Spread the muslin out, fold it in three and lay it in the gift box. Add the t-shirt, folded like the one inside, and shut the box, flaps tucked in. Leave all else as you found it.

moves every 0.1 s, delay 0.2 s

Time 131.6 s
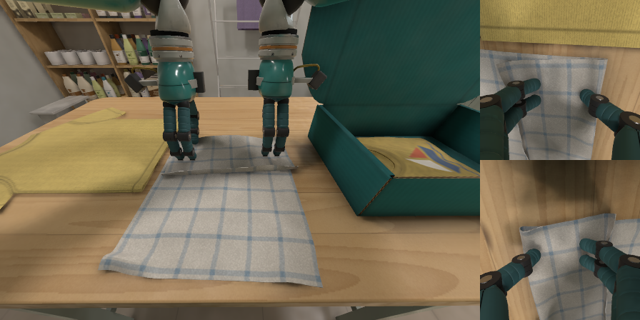C540 R517550322501599486500486401048t500467646i512532647m488532647e579476292 L477548320500599486501514599048t500533645i512468647m488468647e415482287 E500540

Lt500503501
R501499501t500504500i500496500m500496500 L500500500t500498501i500504500m500504500
R501492500t500505499i500496499m500496499 L500494499t500498500i500503499m500503499
R500485498501500500500t500503500i500497500m500497500 L500487498501500500500t500490498i500508498m500508498
R500480491502500500500t500506499i500495499m500495499 L499480492502500500500t500497500i500502500m500502500
R500479483503500500500t500513497i500490498m500490498 L499478484502500500500t500490498i500507499m500507499
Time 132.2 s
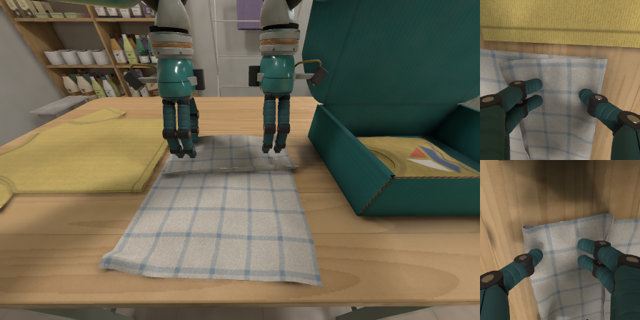C540 R518547322500599486500486401041t500471645i512529646m488529646e580475292 L477546320500599486501514599044t500532646i512471646m488471646e415482287 E500540

R501482477503500500500t500499500i500500501m500499500 L498481478502500500500t500502501i500498501m500498501
R501487473502500500500i500503501m500502501 L497487475502500500500
R501491471502500500500i500505501 L495491473502500500500
R501493470e512492497 L495493472
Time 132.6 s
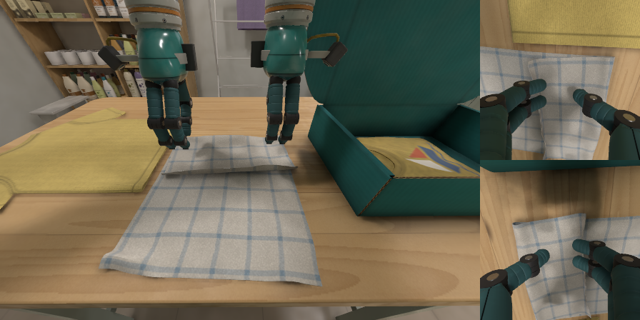C540 R518539315500600491500491400031t500476644i512524646m488524646e585470292 L477538313500600490501510600034t500526645i512475646m488475646e410478286 E500540

R501495469501500500500 L496495471501500500500
R502497468501500500500m500501500 L496496471501500500500
R502498469502500500500 L496497472502500500500e489495494
R501500469502500500500 L496500471502500500500
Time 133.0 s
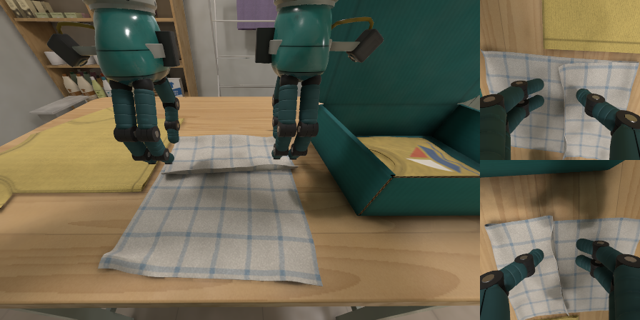C540 R518536301500600493500493400039t500471645i512528647m488527647e590466290 L475535300501600494501506600040t500529646i512472646m488472647e403476283 E500540

R501502469502500500500 L496502471502500500500
R501504469502500499500 L496504471
R500506469502500499500 L497505471502500500500
R500507469502500500500 L497507471
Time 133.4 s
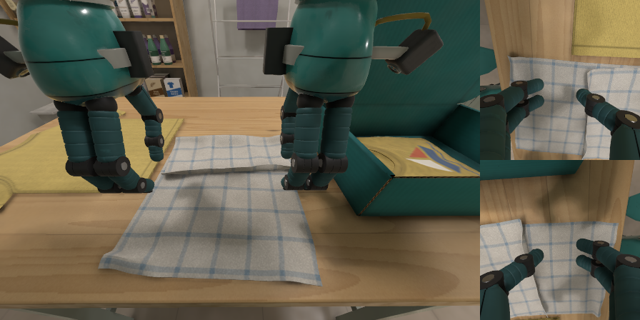C540 R519536288500600497500497400040t500471645i512528647m488528647e593466289 L473535288501600497501503600040t500529646i512472646m488472647e399476281 E500540

R501509470502500500500 L497509471502500500500
R501510472502500500500 L498510473502500501500
R500508479 L498508480
R500505487501499500500 L499505488501500500500
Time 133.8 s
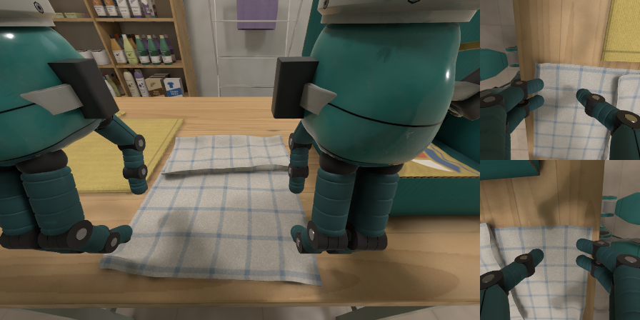C540 R519539274500600500500500400040t500471645i512528647m488528647e592469289 L471538275500600500500500600040t500529646i512472646m488472647e396479279 E500540

R500503494
R500501498500500500500 L500501498
hold
hold
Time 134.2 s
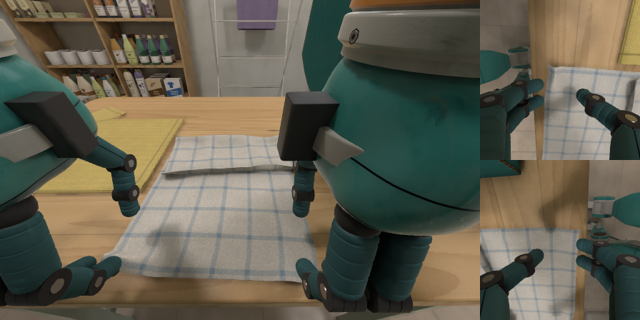C540 R519541269500600502500502400040t500471645i512528647m488528647e590472290 L471540271500600502500498600040t500529646i512472646m488472647e397481278 E500540

R499503499 L500503499
R499506497500501500500 L499505499500501500500
R499509496500502500500 L498508498500502500500
R499511495501502500500e496505501 L498510498500502500500
R499512496501502500500 L499512498500502500500
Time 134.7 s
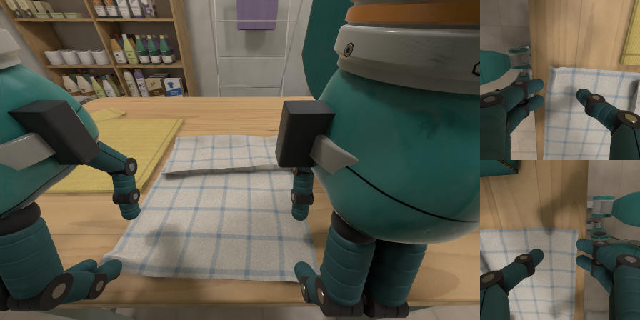C540 R519542268500600502499502400040t500471645i512528647m488528647e589473290 L471541270500600502501498600040t500529646i512472646m488472647e396482278 E500540

R499512497 L499512498
R500513498 L500512499
R500512500 L500512499
R500509500 L500509500
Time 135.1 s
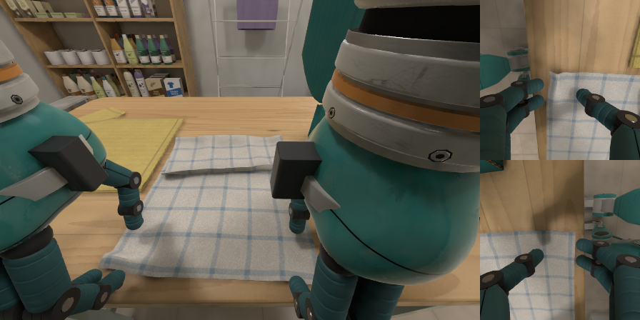C540 R519547267500600502497502400040t500471645i512528647m488528647e588476290 L470546270500600502504498600040t500529646i512472646m488472647e396485276 E500540

R501506500 L500505500501500500500
L500504501
L500504501
Ri500502501m500502501
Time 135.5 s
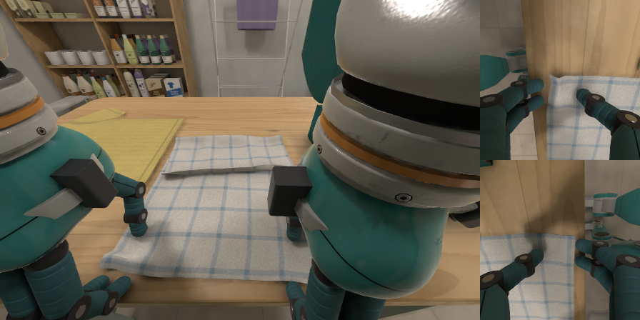C540 R518550266500600502497502400039t500471645i512527646m488527646e588479289 L470549269500600502504498600040t500529646i512472646m488472646e396487276 E500540

Li500499501
Rt500503500i500498501m500498501 Lt500496500i500503501m500502501
Rt500504500i500497501m500497501 Lt500495500i500504501m500503501
Rt500504500i500497501 Lt500495500m500504501
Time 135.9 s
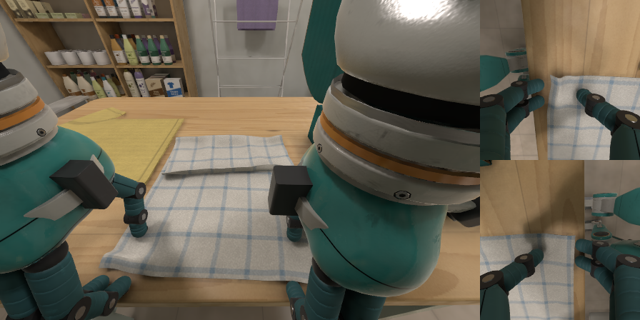C540 R518550266500600501497501400039t500471645i512527646m488526646e589479289 L470549269500600502504498600039t500529646i512473646m488473646e396487276 E500540

Rt500504500i500496501m500497501 Lt500495500i500504501m500504501
Rt500504501m500496501 Lt500495500i500504500m500504500
Rt500504501i500496501 Lt500495500i500505500m500504500
Rt500505500i500496500m500496500 Lt500495500m500505500
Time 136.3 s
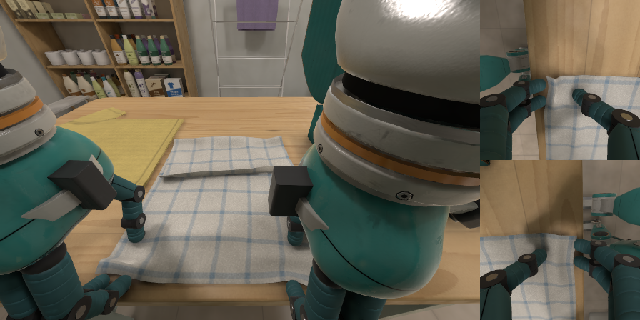C540 R518550266500600501497501400032t500476645i512525646m488525646e588479290 L470549269500600501504499600031t500523646i512475646m488475646e396487276 E500540

Rt500506499i500495500m500495500 Lt500495500
Rt500506499 Lt500495500i500505500
Rt500505500 Lt500495500m500504500
Rt500504500i500495500m500496500 Lt500495500i500504500m500504500
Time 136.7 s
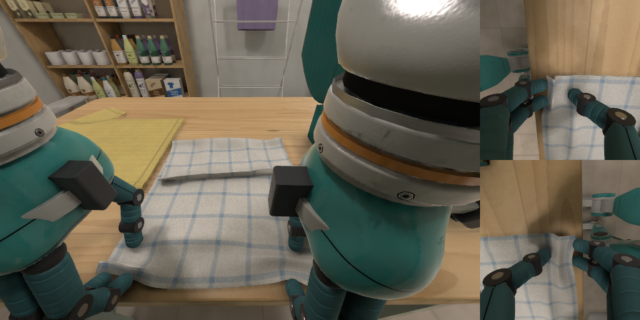C540 R518550266500600501497501400024t500481645i512523646m488523646e588479290 L471549269500600501504499600023t500518646i512477646m488478646e396487276 E500540

Rt500504500m500496500 Lt500495500i500504501
Rt500505500i500500501 Lt500495500i500504501m500504501
Rm500496500 Lt500494500i500504501m500504501
Rt500505500m500496500 Lt500494499i500505500m500504500
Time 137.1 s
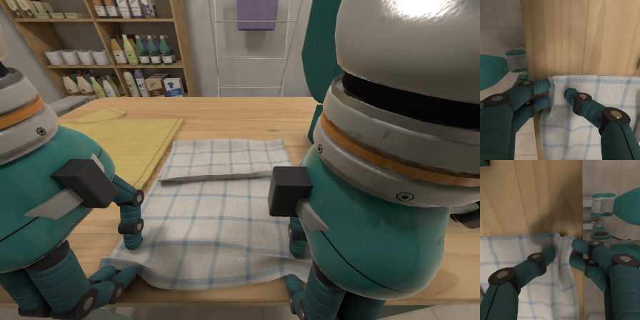C540 R518550266500600501497501400017t500486645i512522646m488519646e588479289 L471549269500600502504498600015t500513646i512481646m488481646e396487276 E500540

Rt500505500 Lt500494500i500505500m500505500
Rt500505500m500496500 Lt500494500i500506500m500505500
Rt500505500m500496500 Lt500495500m500505500
R501505502t500506499 Lt500495500i500505500m500505500
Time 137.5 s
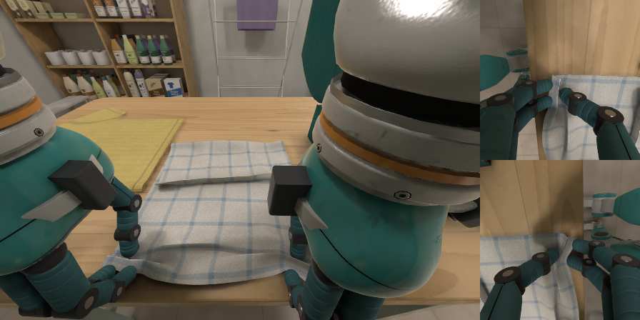C540 R518550266500600502497502400011t500491646i512523646m488516646e588479290 L471549269500600502504498600006t500507646i512483647m488484647e396487276 E500540

Rt500501499m500495500 Li500506500m500506500
Ri500499500m500494500 Li500506499
Rt500505498i500497499m500497499 Lt500498499i500507499m500507499
Rt500514494i500491498m500492497 Li500508499m500508499
Rt500521489i500486495m500486494
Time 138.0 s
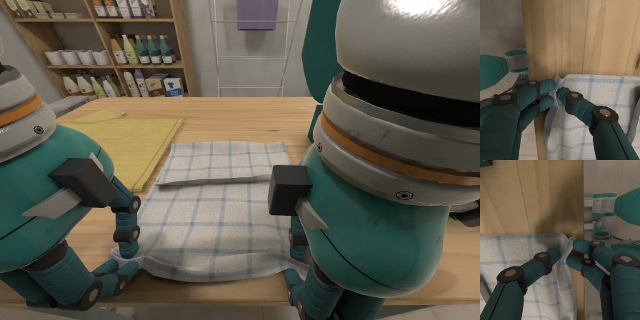C540 R518550266500600502497502400010t500492646i512523647m488515647e588479290 L471549269500600503504497600002t500505647i512487648m488486648e396487276 E500540

Rt500522488i500485495m500484493 Lt500496499i500503499m500503499
Rm500486495 Lt500488494i500509496m500508496
Rt500515491 Lt500480489i500515493m500514493
Rt500515491 Lt500476486i500519491m500519491
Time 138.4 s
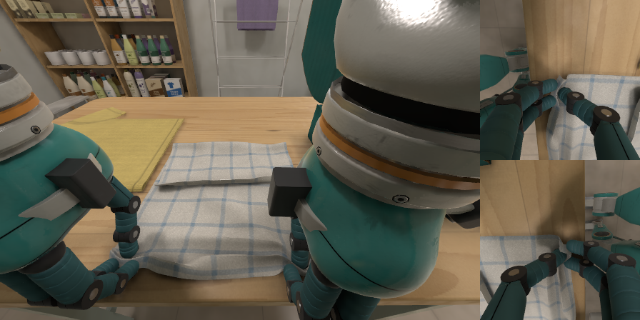C540 R518550267500600502497502400000t500500643i512515644m488512645e588479289 L471549269501600502504498600001t500506647i512489648m488488648e396487276 E500540

Lm500518492
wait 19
R501499501 L499501501499499500500
R501495502499500499500 L499497501
R501490503 L499491502499498500500e499490503
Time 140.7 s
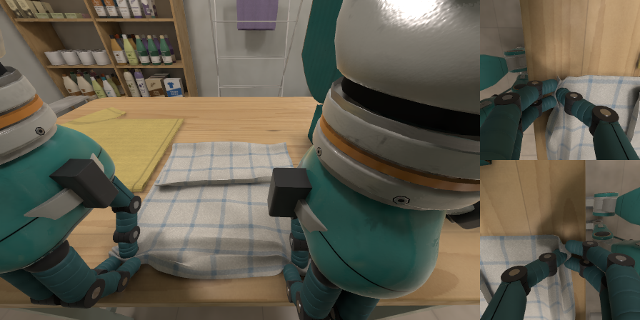C540 R518550267500600502497502400000t500500643i512515644m488512645e588479289 L471549270500600503504497600000t500503646i512489647m488489647e396487276 E500540

R500487504499500500500 L499487503499498500500
R500486504498500500500t500516491 L499486504498498500500
R500486505 L500486505
R501486507 L500486506
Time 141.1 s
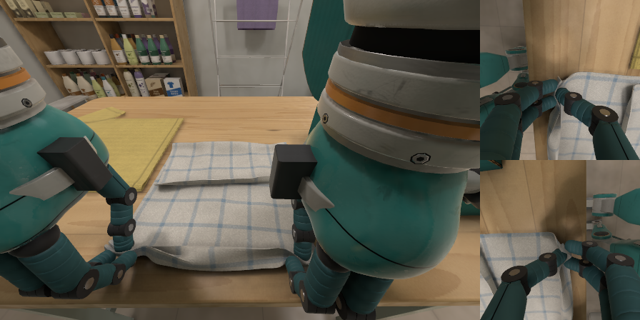C540 R518546268500600501497501400000t500500643i512514644m488512645e589476290 L471545270501600501502499600000t500503645i512490647m488489647e396484277 E500540

R501487508498500500500m500485494 L500487506499500501500
R500488508i500491497 L500488508498500501500
R500489509 L500489509
R501489510499500500500 L500489510499500500500
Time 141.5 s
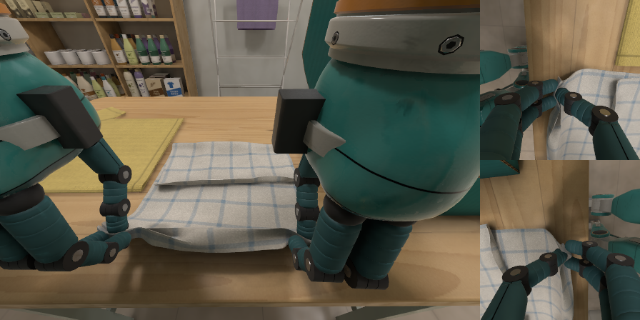C540 R519540271500600499497499400000t500500643i512514644m488512645e590472290 L471539273500600500500500600000t500503645i512490647m488489647e396480278 E500540

R501489511498500500500t500516490 L500490510499500500500
R500491512 L500491510
R500492513499500500500 L500492512498500500500
R501493513498501500500e502491499 L500493513
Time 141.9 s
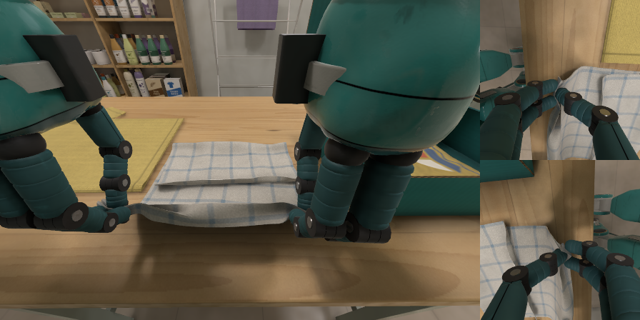C540 R519535275500600497497497400000t500500643i512514644m488512645e592468289 L471534277500600498500502600000t500503645i512490647m488489647e396476279 E500540

R501494514 L500494513498500500500
R501495514498501500500 L500495513498500500500
R501496514497502500500 L501496513498500500500
R501496515497502500500 L501496514498500500500
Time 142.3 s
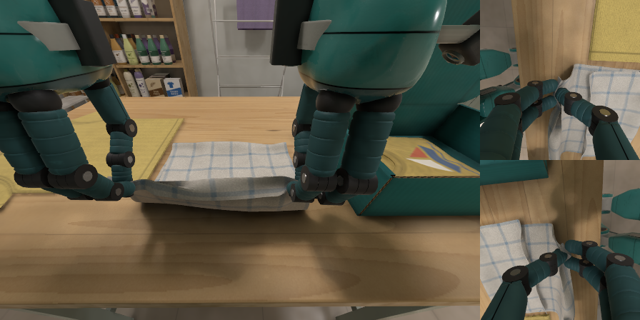C540 R519532281500600495496495400000t500500643i512514644m488512645e593464289 L471531282500600495501505600000t500503645i512490647m488489647e396474279 E500540

R501496515498502500500 L500497514498500500500
R501497515498502500500 L500498514497500500500
R501498515498502499500 L501498514
R501500515498502499500 L501499515498500500500
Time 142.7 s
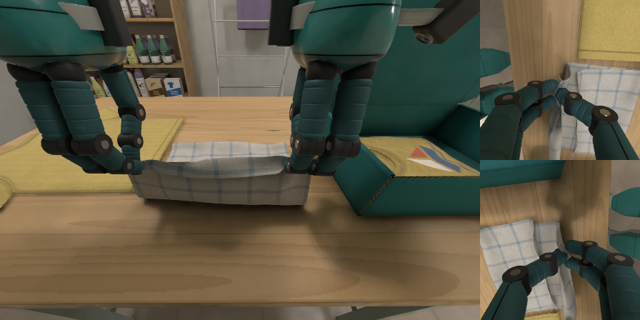C540 R519530287500600491493491401000t500500643i512514644m488512645e593464289 L471529288500600492501508600000t500503645i512490647m488489647e397473280 E500540

R500501516498502500500 L500501515498500500500
R500502515498501500500 L500502515498500500500
R501503515498501500500 L500503515498500500500
R501504515498502500500 L500504514498500500500
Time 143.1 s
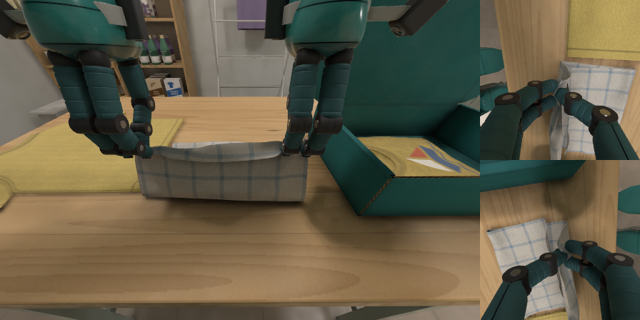C540 R519530294500599488490488401000t500500643i512514644m488512645e592464289 L471529294500599488501512599000t500503645i512490647m488489647e399473282 E500540

R501504515 L500504514498500500500
R501504515499501500500 L500505514498500500500
R501505515499502500500 L501506514498500500500
R500506514499502499500 L500506514
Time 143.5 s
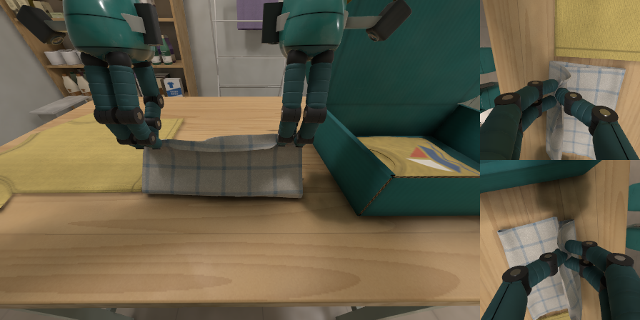C540 R520531301500599485488486402000t500500643i512514644m488512645e591465290 L472530301500599485501515599000t500503645i512490647m488489647e401473283 E500540

R500506514499501499500 L500506514499500500500
R501507513499502500500 L500508513498500500500
R501509512 L500509512
R501510512500501500500 L500510512499500500500
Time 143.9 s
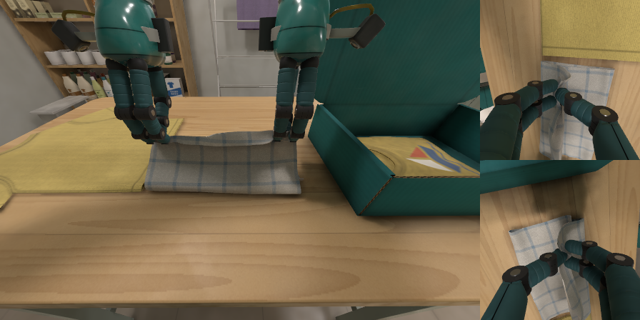C540 R520534307501599484486484402000t500500643i512514644m488512645e589467291 L472532307500598482501518598000t500503645i512490647m488489647e404475284 E500540

R500511511500501499500 L500511511499500500500
R500511511500502500500 L500511510
R500511511500501500500 L500512510
R501512510 L500512510
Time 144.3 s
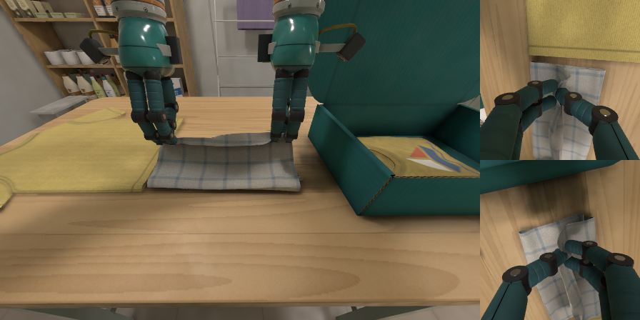C540 R520538312501598483484483403000t500500643i512514644m488512645e587469291 L472537312500598480501520598000t500503645i512490647m488489647e407477286 E500540

R501513509500500500500 L500512509
R500513509 L500512509500500500500
R500512508 L500513508
R500509505 L499510506
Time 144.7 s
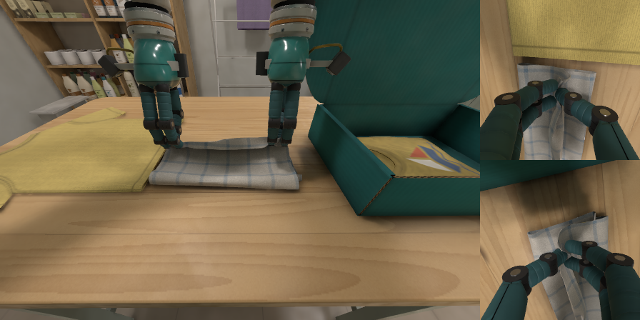C540 R520543316500598482483483403000t500500643i512514644m488512645e584472292 L472542316500598479501521598000t500503645i512490647m488489647e410479286 E500540

R500506503 L499506503
L500503501
hold
hold
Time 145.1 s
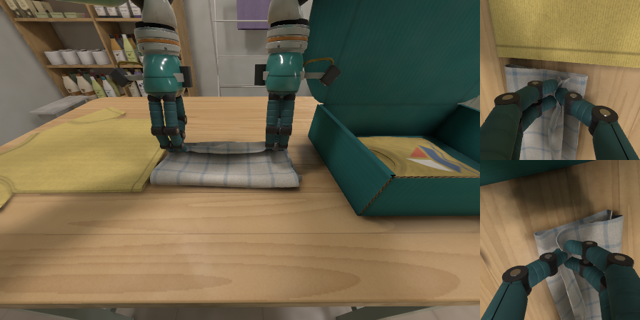C540 R520547319500598482483483403000t500500643i512514644m488512645e583474292 L472546319500598479501521598000t500503645i512490647m488489647e412481287 E500540

hold
R501500500501499500500t500512492i500493497m500488495 L500500500501500500500t500483490i500515494m500515494
R501500501503499500500t500495499i500503500m500500499 L500500500503500500500t500501497i500501498m500501498
R500500501503498500500t500475502i500513502m500514501 L500500500504500500500t500522500i500485500m500486500
R500500500503498500500t500469502i500517502m500519501 L499500501504500500500t500526500i500479500m500480500
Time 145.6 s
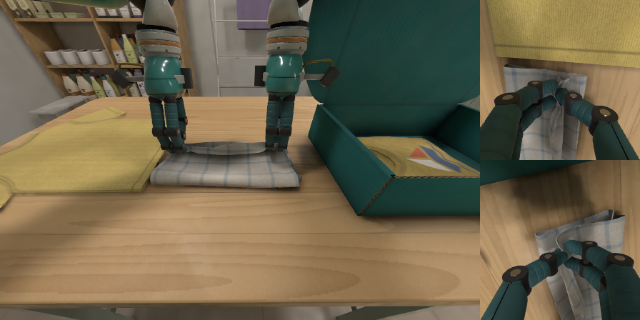C540 R520548319500599483483483403000t500500643i512514644m488512645e583474292 L472546319500598480501520598000t500503645i512490647m488489647e412481287 E500540

R500500500503498500500t500472502i500515502m500518501 L500500501504500500500t500527501i500479501m500480501
R500500500504498501500t500486501i500508501 L500500500504500500500t500515500i500489500m500489500
R500500500504498501500t500495500m500504500 L500499500504500500500t500506500
R500500500503498500500 L500499500504500500500
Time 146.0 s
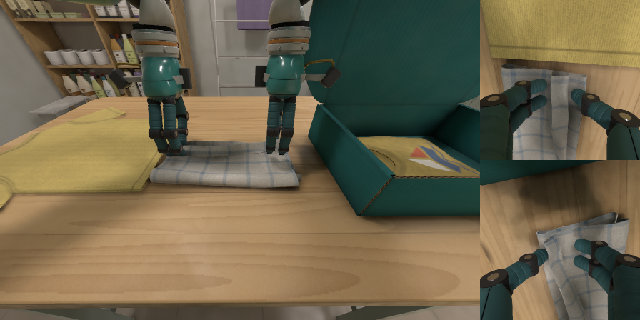C540 R520548319501599488486488402038t500473645i512528646m488527646e584474292 L472546319500599486501514599036t500526646i512473647m488473647e410481286 E500540

R499500500503498500500 L500500501504500500500
R500500501503498500500 L500500501504500500500
R500500501503498500500 L500500500504500500500
R500500500503498500500 L500500500504500500500
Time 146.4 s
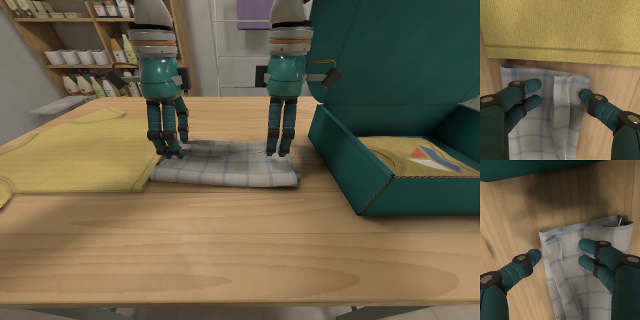C540 R520547319500600493489493401046t500468645i512531647m488531646e585473291 L472546319500600492501508600046t500532645i512469647m488469646e408481285 E500540

R500501500503498500500 L500500501504500500500
R500500501503498500500 L500500501503500500500
R500500500502499500500 L500500500502500500500
hold
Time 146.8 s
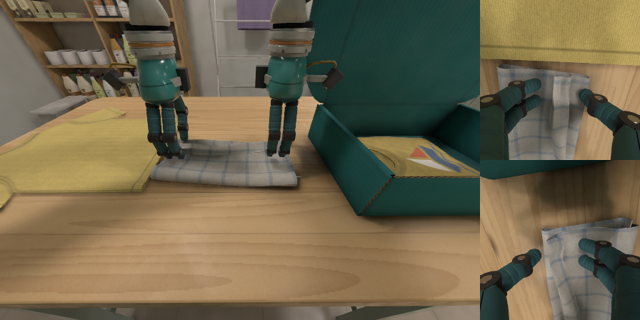C540 R520548320500600498492498400046t500468645i512531647m488531646e586473291 L472546320500600498501502600046t500532646i512469647m488469646e407480285 E500540

R500500500
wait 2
R500498499t500508500i500492500m500492500 L500499499t500492500i500508500m500508500
R500497498501499500500t500512500i500488500m500489500 L500497498t500488500i500512500m500512500
R500496498501498500500t500512500i500488500m500489500 L499496498t500488500i500512500m500512500
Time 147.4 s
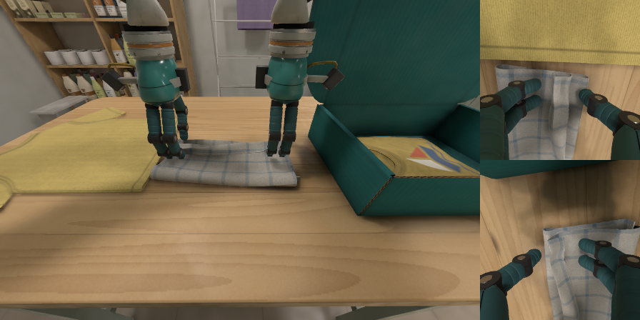C540 R520548320500600500493500400046t500468645i512531647m488531646e587472291 L472546320500600500501500600046t500532646i512469647m488469646e406480284 E500540

R500496498t500511500i500489500m500489500 L499496497501500500500t500489500i500511500m500511500
R500496497500498500500t500505499i500496499m500496500 L499497497t500494498i500504499m500504499
R500497496501498500500t500502500i500497500 L499497496t500497500i500503500m500502500
R500498496t500503499i500497499m500498499 L500498495501500500500t500496499i500504499m500503499
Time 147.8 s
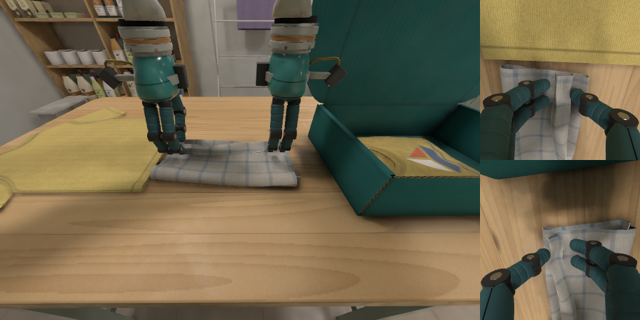C540 R520546319500600500495500400021t500481645i512519647m488519646e587472291 L472545319500600501501499600021t500520646i512481647m488481647e405480284 E500540

R500500497501500500500t500511496i500491497m500492497 L500499495t500489496i500509497m500509497
R500500497t500501500i500499500m500499500 L499500495501500500500t500499500i500501500m500501500
R501500496501500500500t500507497i500494498m500494498 L499501495t500493497i500506498m500505498
R501500497t500495503i500503502m500501502 L500501496t500506503i500497502m500498502
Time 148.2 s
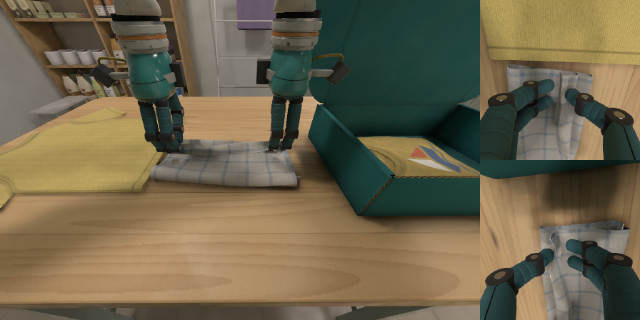C540 R520545318500600502497502400011t500486644i512514646m488515645e588471291 L472544317500600502501498600010t500513644i512487646m488486645e404479283 E500540

R500501497501500500500t500502500i500498500m500499500 L500500496501500500500
Rt500495503i500504502m500502502
Rt500497501 L499500499m500499501
Li500499500
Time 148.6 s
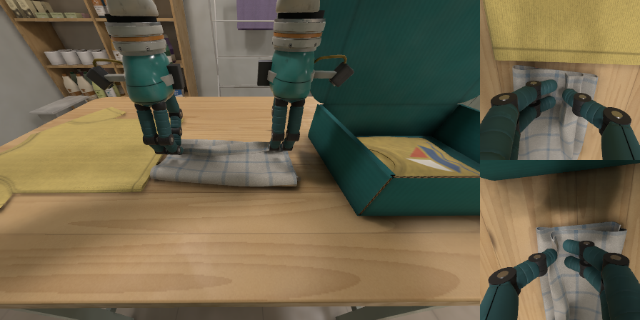C540 R520545316500600503497503400008t500487644i512512646m488513646e589471290 L471544315500600503501497600009t500513645i512488646m488487646e403479283 E500540

Ri500501500
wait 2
R500501500 L500501500
R500502500 L500503500
R500504500 L500504500
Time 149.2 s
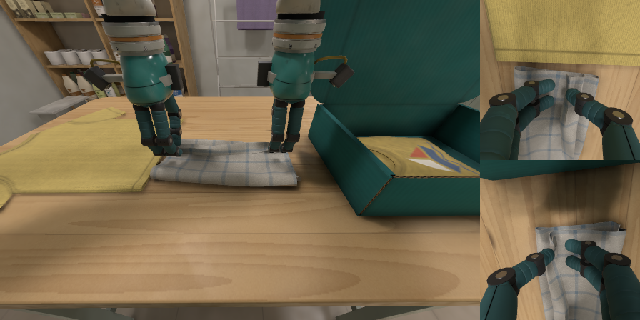C540 R520545316500600503497503400012t500485645i512514647m488514647e589471290 L471544315500600504501496600013t500516646i512486647m488486647e403479283 E500540

R500505500 L500505500
R500506500 L500505500
R500506500 L500505500
R500506500 L500505500
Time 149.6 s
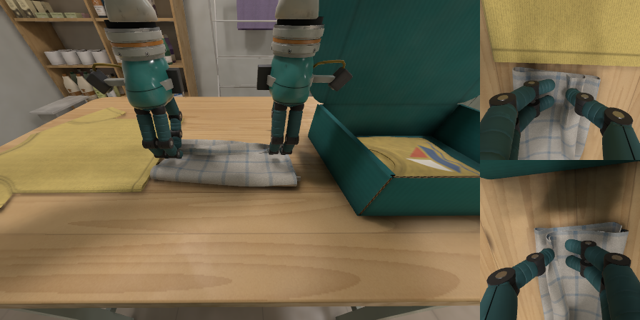C540 R520547316500600503497503400012t500485645i512514646m488514647e589472290 L471546315500600503501497600013t500516646i512486647m488486647e403480282 E500540

R500505500 L500506500
R500504500 L500506500
R500502500 L500503500
hold
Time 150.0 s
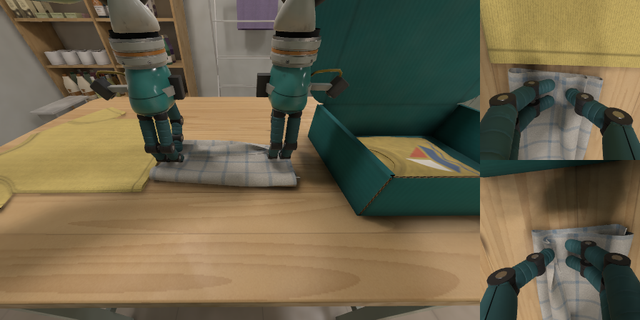C540 R520549316500600503497503400012t500485645i512514646m488514647e589473290 L471547315500600503500497600013t500516646i512486647m488486647e403481282 E500540

hold
R500501500
hold
R501501500
Li500499501
hold
R500501500t500499501
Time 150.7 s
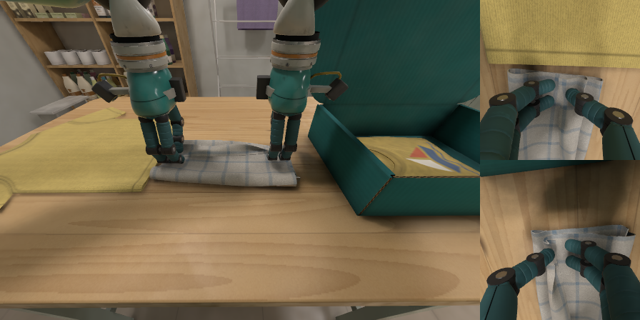C540 R520550316500600503497503400012t500485645i512514646m488514647e589474290 L471548315500600504500496600013t500516646i512486646m488486647e403482282 E500540

Lm500500499
hold
R500502501 L500502500
R500504501 L500504500
L500505500m500500501
R501504500
Li500498501
hold
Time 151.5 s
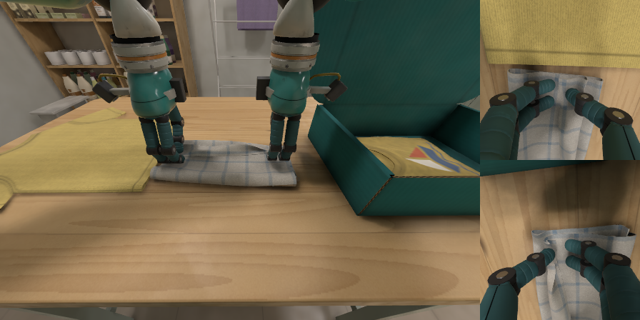C540 R520550316500600504497504400012t500485646i512514646m488514647e589474290 L471548315500600504500496600013t500515646i512486647m488486646e403482282 E500540

Rt500498501
R501503500 L500503500
R501501500i500501501 L500502500
R500499500 L500500500m500499500
R500497500t500498500 L500497500
R500496499t500498500 L500496498
R500495498 L500496497e499494500
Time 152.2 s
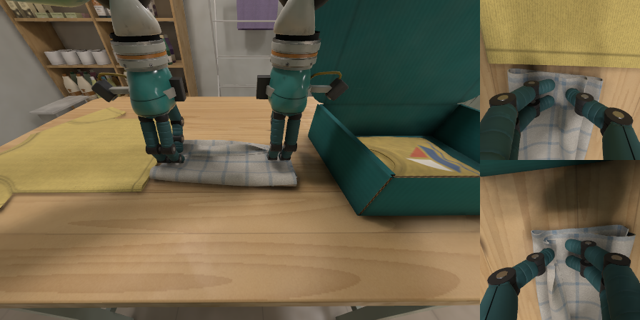C540 R520550316500600503497503400013t500484646i512514647m488514647e589474290 L471548315500600503500497600013t500516646i512486647m488486647e403482282 E500540

R500496497 L500497496i500500499
R500498496t500501500 L500498495i500501499
R500502496 L500501494
R500503497 L500503496m500501500
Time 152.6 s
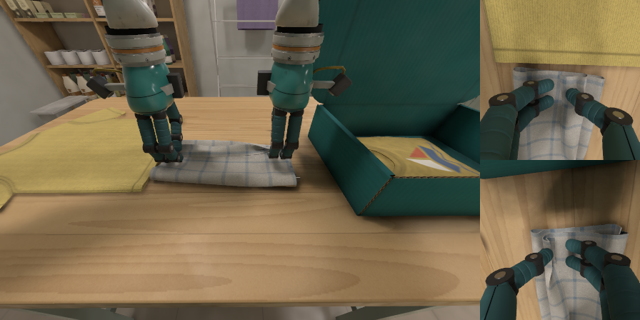C540 R520548315500600504497503400015t500483646i512515647m488514647e589473290 L471546313500600504500496600014t500516646i512485647m488485647e403480282 E500540

R500505499t500501500 L500505497
R500507500 L500506498
R500507500 L500505500
L500504500
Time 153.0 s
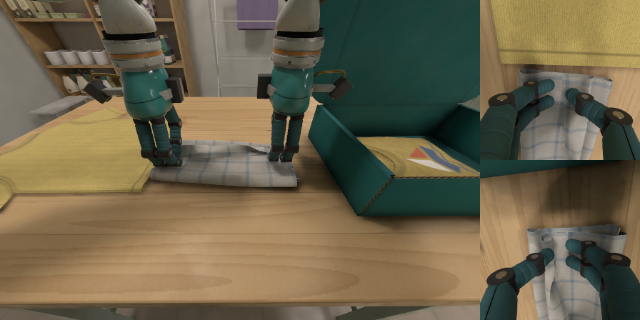C540 R520549314500600504497504400013t500484646i512515647m488514647e589473290 L471548312500600504501496600013t500516646i512485646m488486647e402481282 E500540

R501504499i500499499
hold
Lm500499500
Li500499501
hold
